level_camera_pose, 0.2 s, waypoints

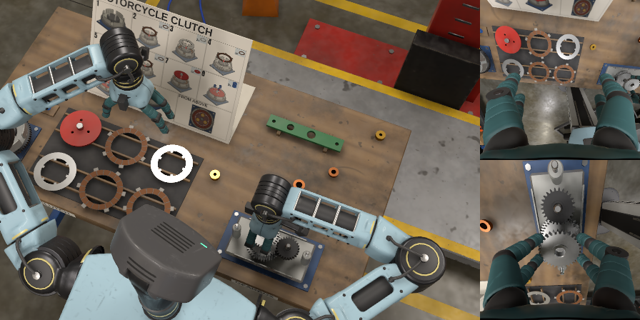R 75 1362 486, 0 100 0, -43 0 -90, 46, tips 19 -31 130, 19 32 131, -19 35 131, -19 -35 131. L -204 1159 681, 0 100 0, 96 0 -29, 112, tips 19 66 131, 19 -66 131, -19 -66 131, -19 66 131. Base. Camera 1466, 1 90 44, 100 -1 0
R519841372500600500457500410046t500500500i500500500m500500500r500500500 L449790420500600500596500471112t500500500i500500500m500500500r500500500 B500500500

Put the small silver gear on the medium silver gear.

R519844371500600500456500410031t499517496i502469490m502466489r502534489
